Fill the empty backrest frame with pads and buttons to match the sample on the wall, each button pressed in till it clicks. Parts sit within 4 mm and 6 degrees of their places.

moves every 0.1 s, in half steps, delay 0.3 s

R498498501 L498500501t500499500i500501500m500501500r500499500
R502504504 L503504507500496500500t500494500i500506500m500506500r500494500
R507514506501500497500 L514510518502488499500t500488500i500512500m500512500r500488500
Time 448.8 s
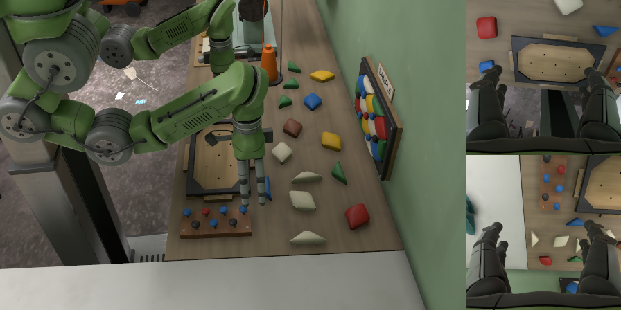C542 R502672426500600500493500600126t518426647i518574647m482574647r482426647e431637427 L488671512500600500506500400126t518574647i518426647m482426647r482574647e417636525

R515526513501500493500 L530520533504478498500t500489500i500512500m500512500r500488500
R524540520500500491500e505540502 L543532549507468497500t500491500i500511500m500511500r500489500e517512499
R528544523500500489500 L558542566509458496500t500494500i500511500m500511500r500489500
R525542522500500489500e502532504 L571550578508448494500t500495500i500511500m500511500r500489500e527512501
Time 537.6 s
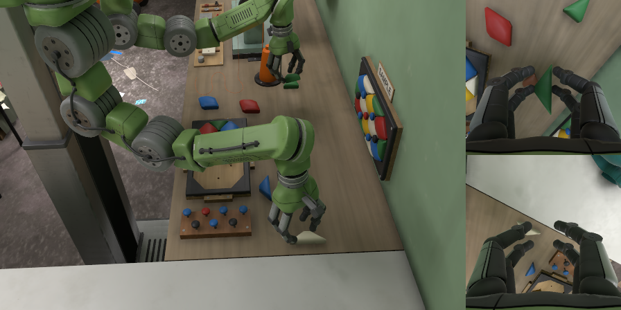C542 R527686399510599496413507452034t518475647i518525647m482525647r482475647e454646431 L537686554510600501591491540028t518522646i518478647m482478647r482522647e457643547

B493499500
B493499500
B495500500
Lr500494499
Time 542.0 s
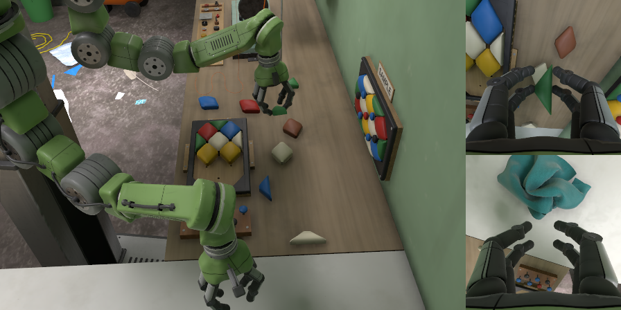C542 R491686361509599495406507465034t518475647i518525647m482525647r482475647e423646403 L524685512510600499596491526028t518522646i518478647m482479646r482522646e443643517

B496494494
B495493494
Lm500506498 B496494495
B497496496
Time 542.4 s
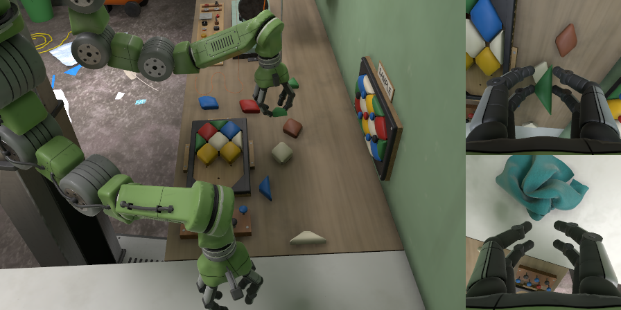C542 R490686359509599495406506466034t518475647i518525647m482525647r482475647e422646402 L524686510510600499596491526028t518522646i518478647m482479646r482522646e443643516

hold
Lr500492498
hold
hold
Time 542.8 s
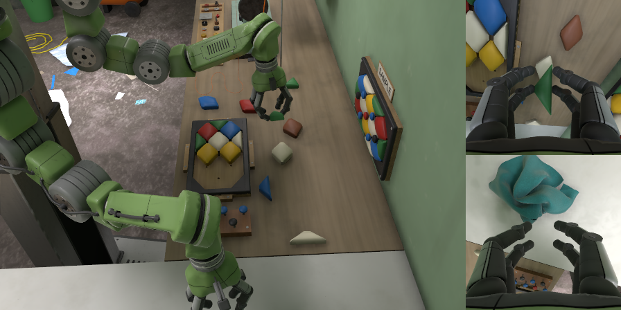C542 R485686354509599495406507468034t518475647i518525647m482525647r482475647e419646399 L522685505510599499597490524028t518522646i518478647m482478646r482522646e441643512

hold
Lm500507498
hold
hold
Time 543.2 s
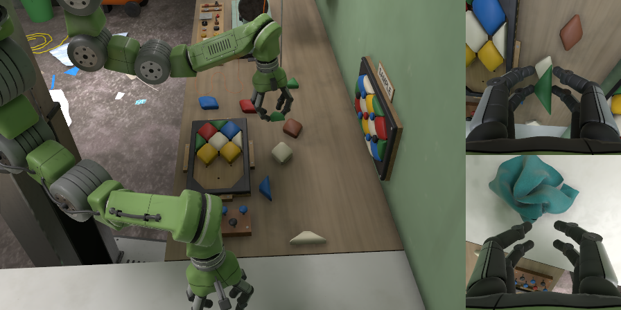C542 R486686355509599495406507468034t518475647i518525647m482525647r482475647e419646399 L523686506510600499597491524028t518522646i518478647m482478646r482521646e441643512

hold
L493504499503502501500
L483508492507504501500r500493499
L471516484514506502500
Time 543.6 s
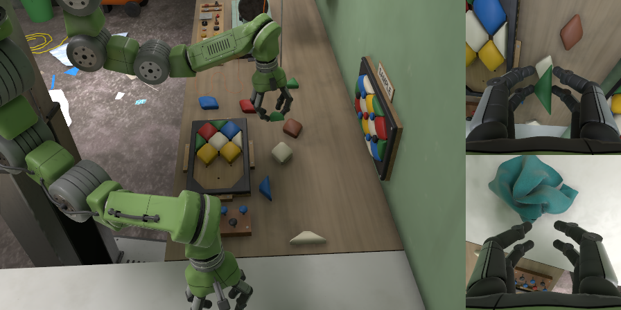C542 R486686355509599495406507468034t518475647i518525647m482525647r482475647e418646399 L522686505510600499597491524028t518522646i518478647m482478646r482521646e441643512

L459526477521508504500
L446538467531512506500
L437546460537514510500m500508498
L431550458538514512500
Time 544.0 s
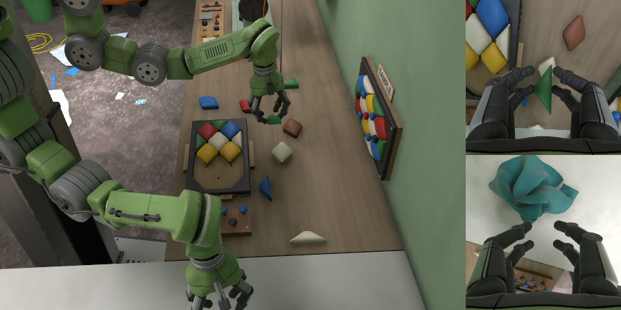C542 R486686355509599495406507468034t518475647i518525647m482525647r482475647e418646399 L519688504509600505597491521028t518522646i518478647m482478646r482522647e439643511

L432550460538514512500r500493498
L442542467531512510500
L456532474524510509500
L469522483517506508500
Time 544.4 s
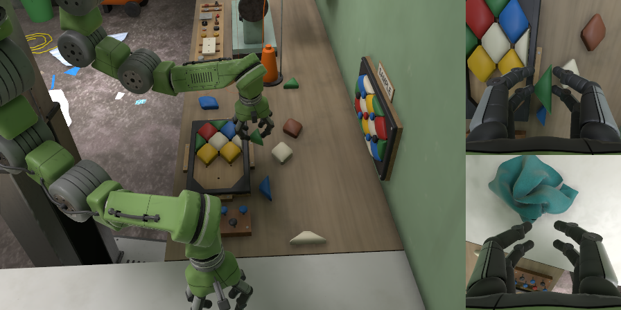C542 R486686355509599495406507468034t518475647i518525647m482525647r482475647e419646399 L506697496504595530599493509028t518522646i518478647m482478646r482522647e432646506

L480514489511504504500r500493497
L489506494503502503500
L494502501501500502500
hold
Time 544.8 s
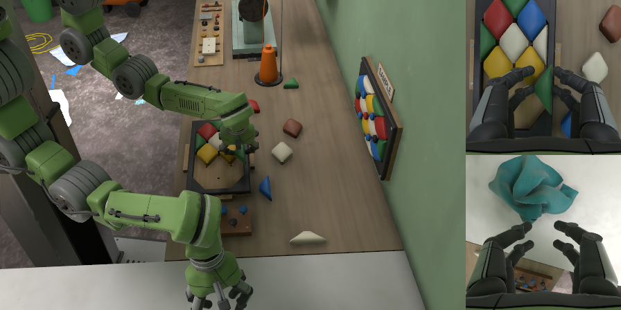C542 R486686355509599495406507468034t518475647i518525647m482525647r482475647e419646399 L496705490501588548600499500028t518522646i518478647m482478646r482522647e430647501

L498500501
hold
hold
hold
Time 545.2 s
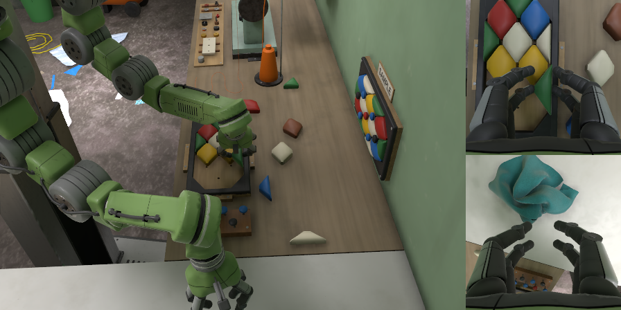C542 R486686355509599495406507468034t518475647i518525647m482525647r482475647e419646399 L494706490500587550600500500028t518522646i518478647m482478646r482522646e429647501

hold
Lm500507499
L499498503
hold
L499500503m500508498
Lr500493499
hold
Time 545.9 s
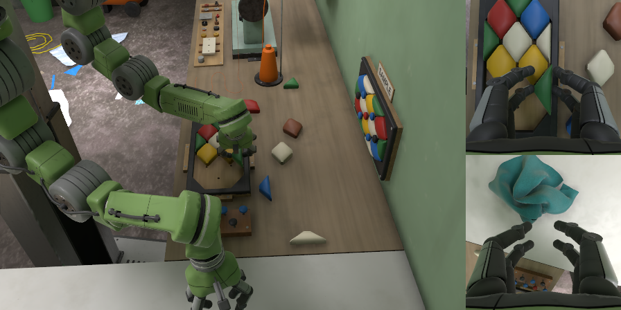C542 R486686355509599495406507468034t518475647i518525647m482525647r482475647e419646399 L494706490500587550600500500028t518522646i518478647m482478647r482522646e430647501

hold
L498506501
L497514499t500503500i500497500m500505498r500495498
L497518499m500503498r500497498
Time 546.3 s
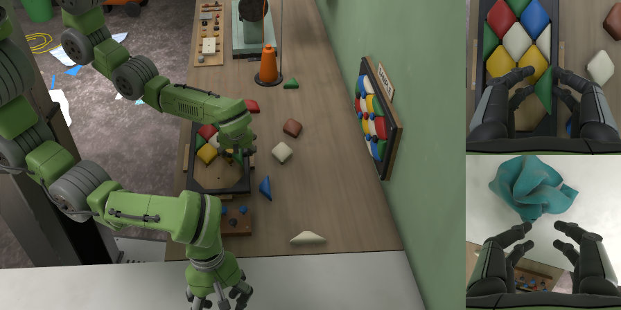C542 R486686355509599495406507468034t518475647i518525647m482525647r482475647e419646399 L495706490500587550600500500028t518522646i518478647m482478647r482522647e430647501

L498518501499500498500i500497500
L499512503m500502498r500498499
L497506503m500502498r500498499
L497504503500500500500m500501499r500499499
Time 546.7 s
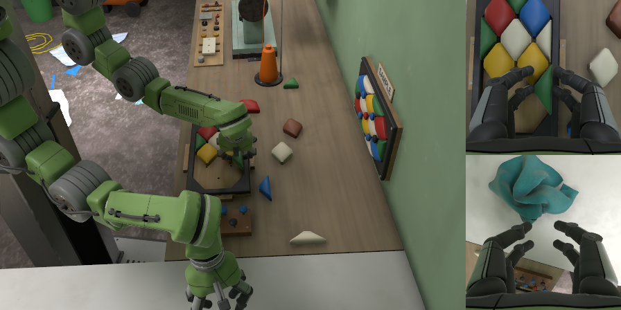C542 R486686355509599495406507468034t518475647i518525647m482525647r482475647e419646399 L494709489500587550600500500032t518524646i518476647m482478647r482522647e430648500

hold
L498498501m500501500r500499500
Lm500500501r500499500
Lm500499500r500500501
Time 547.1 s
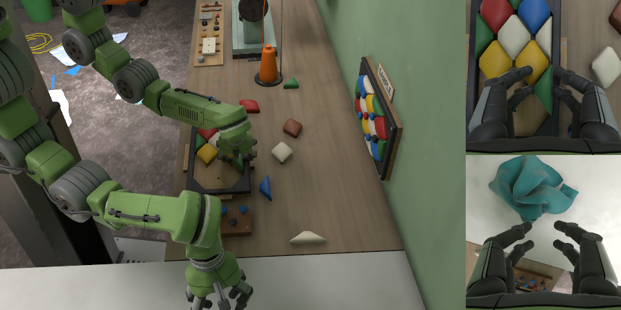C542 R486686355509599495406507468034t518475647i518525647m482525647r482475647e419646399 L494711490501587550600499500034t518525646i518475647m482478645r482523646e430649501

hold
Lm500499500r500501500
Lm500499501r500501500
Lm500499501r500502500
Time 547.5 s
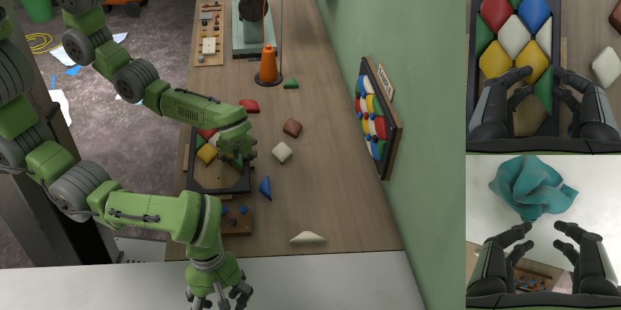C542 R486686355509599495406507468034t518475647i518525647m482525647r482475647e419646399 L494711490501587550600499500034t518525646i518475647m482477646r482523646e430649501

hold
hold
R507502512499494498500t500497500i500503500m500503500r500497500 L498484505
R518506525499486498500t500496500i500504500m500504500r500496500 L499470512499496498500
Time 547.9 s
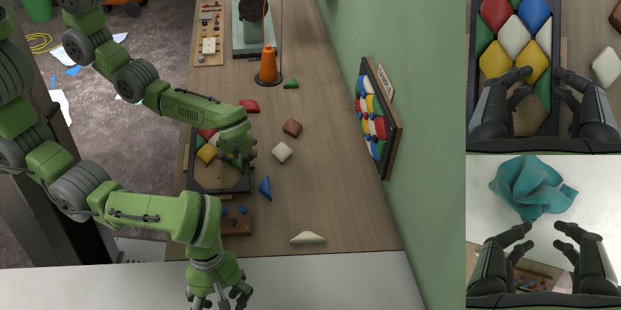C542 R486686355509599495406507468034t518475647i518525647m482525647r482475647e419646399 L494711490501587550600499500034t518525646i518475647m482475646r482524646e430649501

R532512543498478496500t500497500 L499468538495488498500
R545516557497470493500 L500474570492478497500
R557520571496462491500 L499482597490470498500
R567526582496456491500 L499490612488466499500
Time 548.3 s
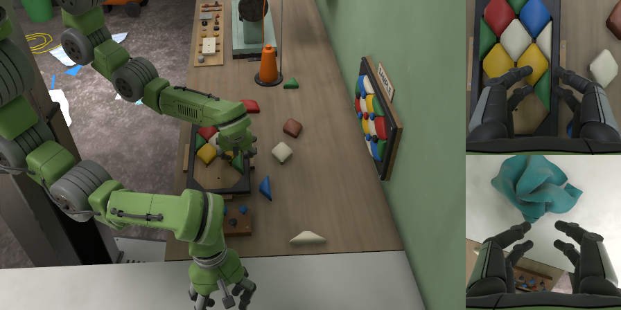C542 R488687357510599495407507463039t518472647i518527647m482527647r482473647e419647400 L494707490501587550600499501034t518525646i518475647m482475647r482525646e429648501

R570528585493454490500 L502494617488464499500
R572528584493452488500 L506496618489464496500
R570528585493452488500 L510496618490470493500
R569526583493454488500 L510498618490478493500
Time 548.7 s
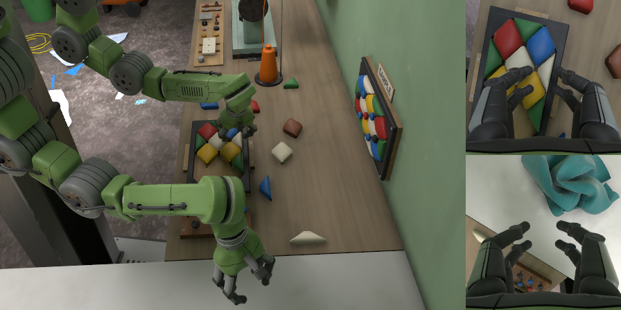C542 R500692372516599496422510439042t518471647i518529647m482529647r482471647e422649404 L494704509493591542598498522034t518525646i518475647m482475647r482525646e426647509

R569526583493454488500 L505498620490488491500
R569528583490454487500 L497498622490496487500e491500528
R569528583488454488500e515500515 L492498621489502485500e488502527
R567526582488456488500 L487498619489506485500
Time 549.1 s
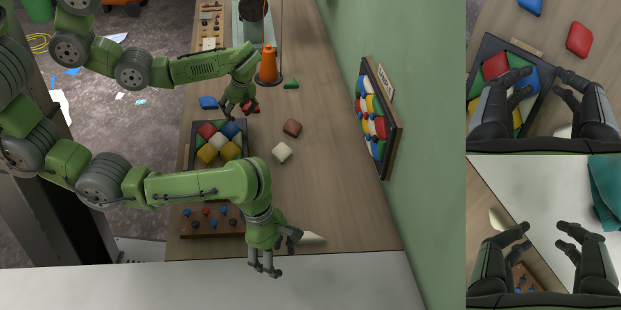C542 R517698390524597497449510415042t518471647i518529647m482529647r482471647e428651409 L496703535488594531590498543034t518525646i518475647m482475647r482525646e427648515

R559522568491464489500 L486496618490510487500
R546516554491470491500 L484494618490512487500
R529512535494480492500 L477494617490520491500
R518506521498488495500 L470490611491528495500
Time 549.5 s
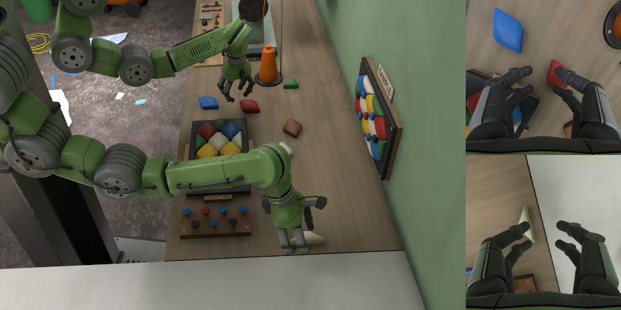C542 R533704408532595499481505402042t518471647i518529647m482529647r482471647e436650415 L495703561497598521590494544034t518525646i518475647m482475647r482525646e425649522

R507504510498494496500 L467488593492532497500
R503498503499496498500 L471488572493530499500
L480490548498522501500
L488494527500512500500
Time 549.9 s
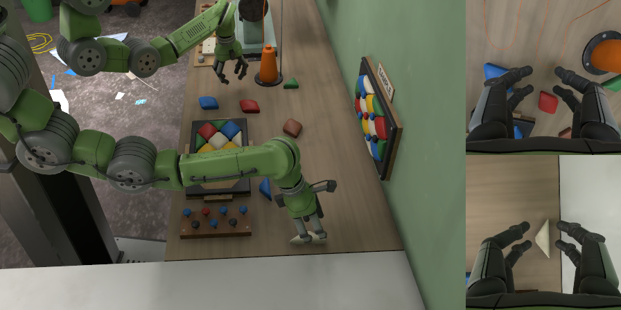C542 R541708417536593500498500400042t518471647i518529647m482529647r482471647e440649418 L491702587505599512595491531034t518525646i518475647m482475647r482525646e427648531

L493496510
hold
L497498499
hold
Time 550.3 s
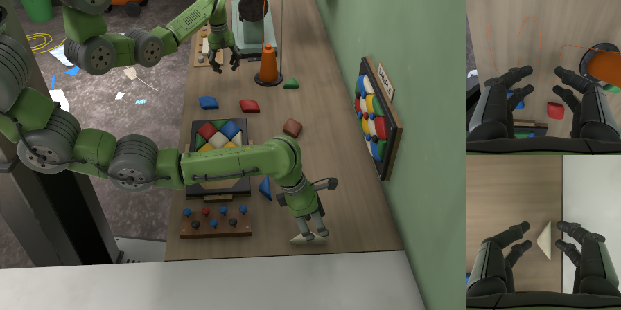C542 R541707418537593500500500400042t518471647i518529647m482529647r482471647e441648418 L487701599507600507599492515034t518525646i518475647m482475647r482525646e429645538

hold
hold
L498498496500502500500
R497500497
L498498496
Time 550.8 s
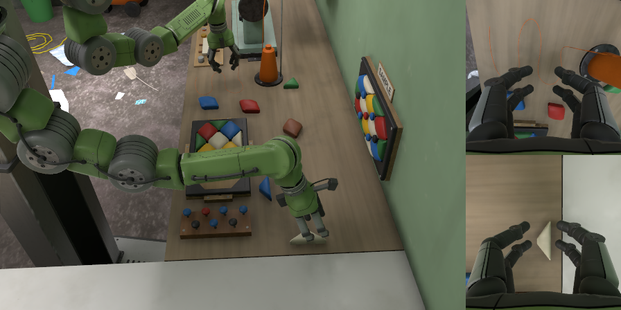C542 R541707418537593500500500400042t518471647i518529647m482529647r482471647e441648418 L486701599507599507599492515034t518525646i518475647m482475647r482525646e429645539

hold
hold
hold
R495510498499502498500
R493524499
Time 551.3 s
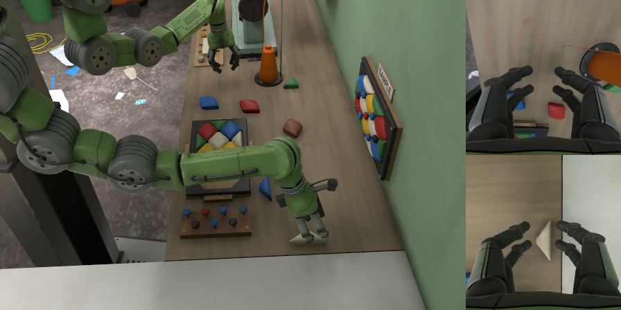C542 R541708418537593500500500400042t518471647i518529647m482529647r482471647e440649418 L486701599507600507599492514034t518525646i518475647m482475647r482525646e429645538

R494532501
R497532499t500503500i500497500m500497500r500503500
R497526499t500505500i500495500m500495500r500506500
R497516499t500505500i500495500m500495500
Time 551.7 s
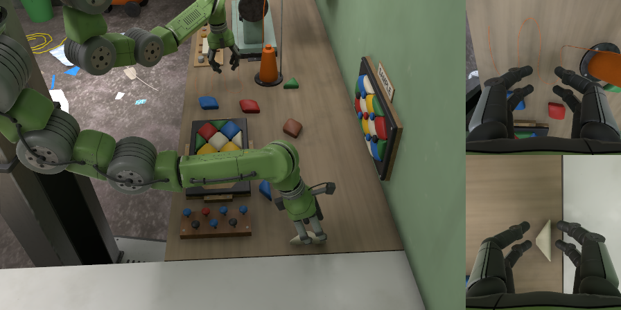C542 R541711418538593499499500400042t518471647i518529647m482529647r482471647e440650418 L486701599507600507599492514034t518525646i518475647m482475647r482525646e429645538

R497508499t500505500i500495500m500495500r500506500
Rt500502500i500498500m500498500r500502500
Rt500504499i500494498m500494498r500506498
Rt500505499i500492498m500492498r500508498
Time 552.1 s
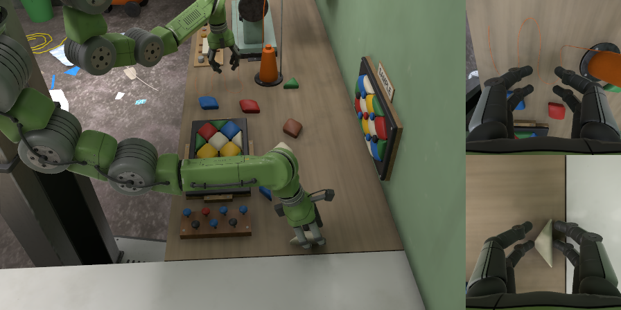C542 R540717418537593499499500400033t518476647i518525647m482524647r482476647e440651418 L487701599507600507599492514034t518525646i518475647m482475647r482525646e429645538

Ri500492498m500492498r500509498
Rt500503499r500508498
R497496499
R497488499t500499500i500501500m500494499r500506498
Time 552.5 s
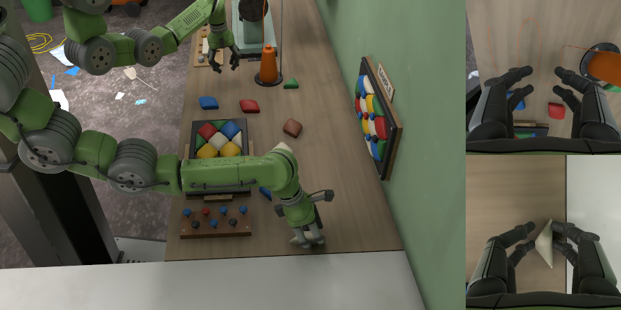C542 R540717418538593499499500400021t518481646i518518645m482522646r482478646e440651418 L486701599507600507599492514034t518525646i518475647m482475647r482525646e429645538

R497476499500502500500t500497501i500504501m500497500r500503499
R496454500t500496501i500506502m500499500r500501500
R488440507501506502500t500496501m500499500r500499500
R462436532504522505500r500501500
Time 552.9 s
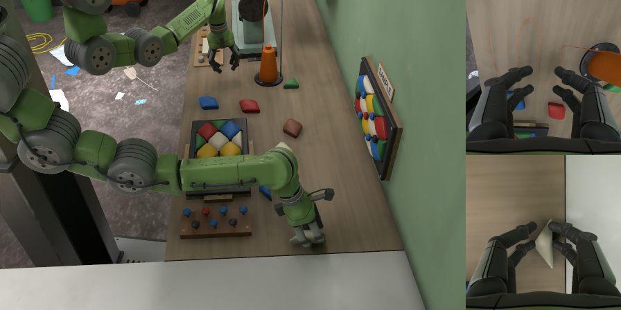C542 R541715418538593499498500400018t518483645i518516645m482522647r482479647e440651418 L486701599507600507599492514034t518525646i518475647m482475647r482525646e429645538

R433446556504538509500r500501499
R417468569504548509500m500498500r500501500
R412488578504552509500m500498499
R408500580502554510500m500497499r500502500
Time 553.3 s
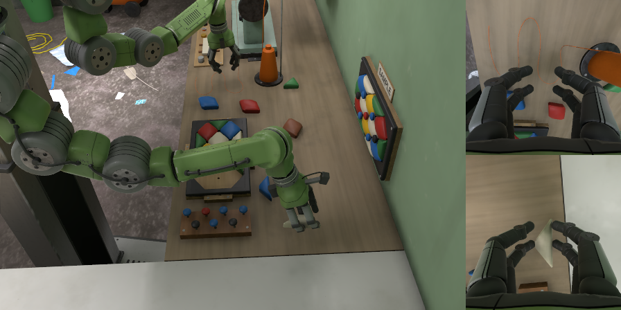C542 R535703422536593497487501401027t518478646i518521647m482523647r482477647e436650420 L487701599507600507599492514034t518525646i518475647m482475647r482525646e429645538

R410500579502556510500
R408502578501556508500
R408500578499556507500r500503499
R408500580498556505500
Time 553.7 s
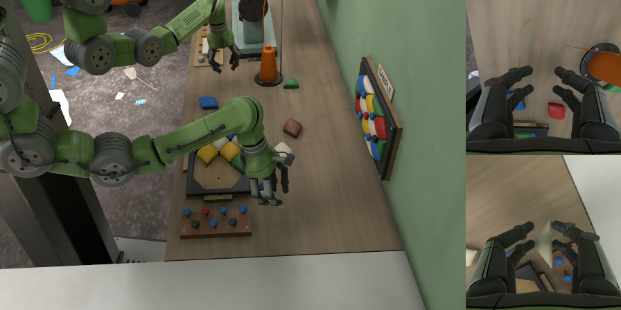C542 R516700439527595486450502413027t518478646i518521647m482522647r482477647e426653427 L486701599507600507599492514034t518525646i518475647m482475647r482525646e429645539

R408500580495556504500
R406502579495556502500r500503499
R408500580494554501500m500497499
R408502580491554500500r500503499
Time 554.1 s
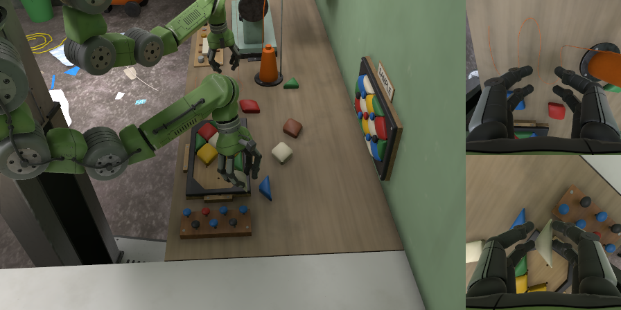C542 R496700456516596477419500441027t518478646i518521647m482522647r482477647e419654433 L486701599507600507599492514034t518525646i518475647m482475647r482525646e429645538

R411504576490554498500e495476544
R423512564492546497500r500504499
R442518547495534498500
R464524527496520500500
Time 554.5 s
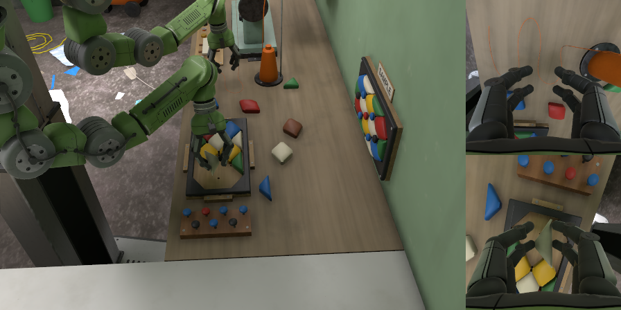C542 R476700474506594467402499479027t518478646i518521647m482522646r482478647e416652441 L486701599507600507599492514034t518525646i518475647m482475647r482525646e429645538

R483520512498508501500m500496500
R495514502
R497506499r500504499
Rm500496499
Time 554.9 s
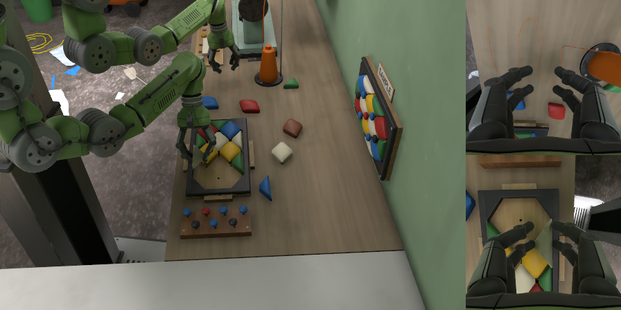C542 R465705483500592461400500500027t518478646i518521647m482522646r482478647e415650448 L486701599507600507599492514034t518525646i518475647m482475647r482525646e429644538

hold
hold
R498506496503502501500r500505499
R498514496503504501500t500497500i500503500m500499499r500502499
R498518496i500504500m500500498r500501499
